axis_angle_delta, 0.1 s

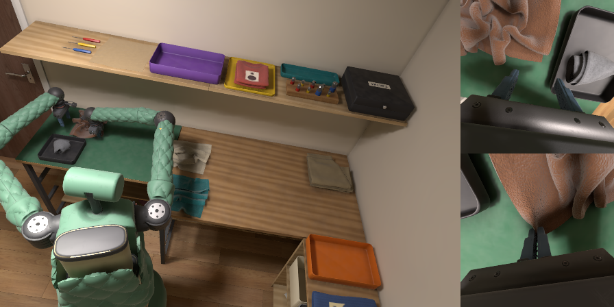R 872 76 32, 13 -4 -99, 93 -34 13, 4. L 934 266 120, 1 -1 -100, -94 34 -2, 69. Base. Camera -694 -215 1547, 63 -27 -73, -24 -96 15

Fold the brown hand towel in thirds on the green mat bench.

right position: -0.3 -0.9 0.7; rotation: 0.44 0.90 0.00 1.1; gripper: 0.1
left position: 0.0 -0.2 -0.8; rotation: -0.18 -0.98 0.00 0.4; gripper: 6.1
base: 0.0 0.0 0.0
